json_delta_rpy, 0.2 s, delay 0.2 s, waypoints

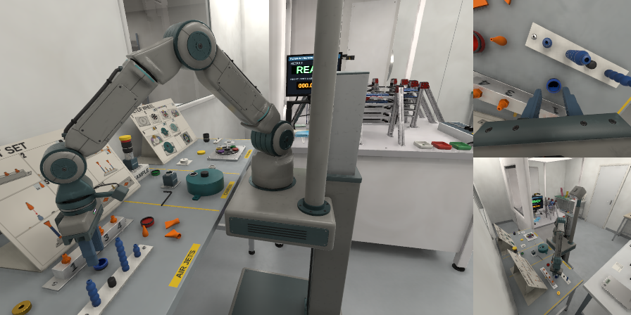R 407 435 40, 0 -1 -100, -52 86 -1, 37. Base. Camera -36 757 420, 26 -90 -35, -96 -26 -5

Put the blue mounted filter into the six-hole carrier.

{"arm": {"position": {"x": -6.1, "y": 1.1, "z": -21.9}, "rotation": {"roll": -0.1, "pitch": 0.0, "yaw": 0.0}}}
